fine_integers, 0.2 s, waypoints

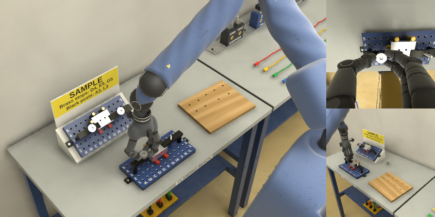R 576 201 957, 0 1 -100, -1 -100 -1, 19, tips 0 -22 176, 15 20 177, -15 19 178. Base. Camera -259 766 2155, 57 -44 -70, -61 -79 1
57584,20137,95665,-31328,124,58,1935,0,-2229,17631,1517,1988,17742,-1517,1923,17760,0,0,0

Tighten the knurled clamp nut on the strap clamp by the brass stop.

57771,20046,95758,-30552,6900,44,429,0,573,16259,1517,-34,16882,-1517,-132,16889,7,-4,-3
